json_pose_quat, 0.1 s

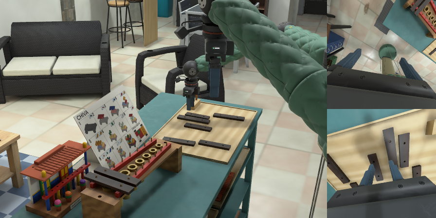R 645 -738 109, -1 0 -100, -34 -94 0, 41. L 589 316 636, 0 0 -100, 0 -100 0, 110. Base. Camera 644 1303 1003, 6 -91 -41, -100 -7 0
{"right": {"position": [0.645, -0.738, 0.109], "rotation": [0.000, -0.985, 0.173, 0.003], "gripper": 0.041}, "left": {"position": [0.589, 0.316, 0.636], "rotation": [0.001, -1.000, 0.000, 0.001], "gripper": 0.110}, "base": [0.000, 0.000, 0.000]}

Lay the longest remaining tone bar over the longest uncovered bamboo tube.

{"right": {"position": [0.635, -0.774, 0.081], "rotation": [-0.004, -0.986, 0.169, 0.004]}}
